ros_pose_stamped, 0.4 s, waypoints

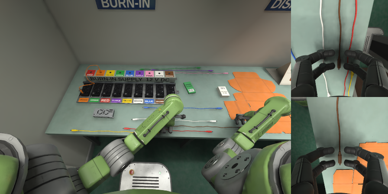R 374 -576 15, 0 0 -100, 100 0 0, 21, tips 18 -19 131, 18 18 131, -18 18 130, -18 -19 130. L 375 -117 13, 0 0 -100, -100 0 0, 20, tips 19 18 131, 18 -18 130, -18 -18 130, -18 18 130. Base. Camera 104 -1 709, 57 1 -82, 2 -100 0
right_pose: {position: {x: 0.3737, y: -0.5758, z: 0.0148}, orientation: {x: -0.707, y: -0.708, z: -0.001, w: 0.000}}
right_gripper: {position: 0.0210}
right_thumb: {thumb_x: 0.0182, thumb_y: -0.0186, thumb_z: 0.1307}
right_index: {index_x: 0.0184, index_y: 0.0184, index_z: 0.1305}
right_middle: {middle_x: -0.0184, middle_y: 0.0185, middle_z: 0.1304}
right_ring: {ring_x: -0.0184, ring_y: -0.0186, ring_z: 0.1305}
left_pose: {position: {x: 0.3752, y: -0.1169, z: 0.0134}, orientation: {x: 0.708, y: -0.706, z: 0.001, w: 0.000}}
left_gripper: {position: 0.0203}
left_thumb: {thumb_x: 0.0186, thumb_y: 0.0184, thumb_z: 0.1305}
left_index: {index_x: 0.0184, index_y: -0.0180, index_z: 0.1304}
left_middle: {middle_x: -0.0184, middle_y: -0.0182, middle_z: 0.1304}
left_ring: {ring_x: -0.0184, ring_y: 0.0182, ring_z: 0.1303}
base: {forward: 0.0000, left: 0.0000, turn_left: 0.000}

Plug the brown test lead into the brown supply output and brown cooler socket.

right_pose: {position: {x: 0.3743, y: -0.5691, z: 0.0057}, orientation: {x: -0.707, y: -0.708, z: -0.001, w: 0.000}}
right_thumb: {thumb_x: 0.0182, thumb_y: -0.0189, thumb_z: 0.1300}
right_index: {index_x: 0.0184, index_y: 0.0190, index_z: 0.1304}
right_middle: {middle_x: -0.0184, middle_y: 0.0186, middle_z: 0.1304}
right_ring: {ring_x: -0.0184, ring_y: -0.0184, ring_z: 0.1303}
left_pose: {position: {x: 0.3759, y: -0.1165, z: 0.0063}, orientation: {x: 0.705, y: -0.709, z: 0.000, w: 0.001}}
left_gripper: {position: 0.0205}
left_thumb: {thumb_x: 0.0186, thumb_y: 0.0183, thumb_z: 0.1305}
left_index: {index_x: 0.0184, index_y: -0.0179, index_z: 0.1305}
left_middle: {middle_x: -0.0184, middle_y: -0.0181, middle_z: 0.1305}
left_ring: {ring_x: -0.0184, ring_y: 0.0181, ring_z: 0.1303}
base: {forward: 0.0000, left: 0.0001, turn_left: 0.000}
